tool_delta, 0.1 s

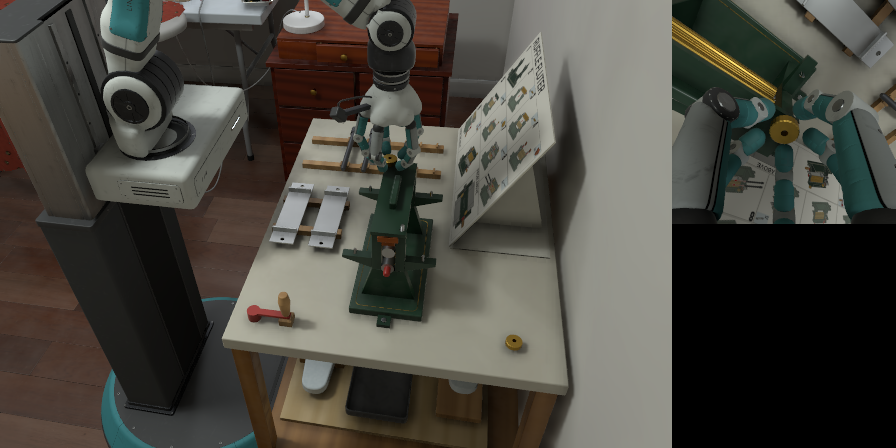R 68 640 889, 0 100 0, 48 0 87, 36, tips 0 -26 146, 25 -8 147, 16 21 147, -15 21 146, -25 -8 147. Base. Camera 835, -3 67 74, 100 5 0

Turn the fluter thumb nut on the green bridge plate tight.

R500500500500500449499t500500500i500500500m500500500r500500500l499500499 B500500500
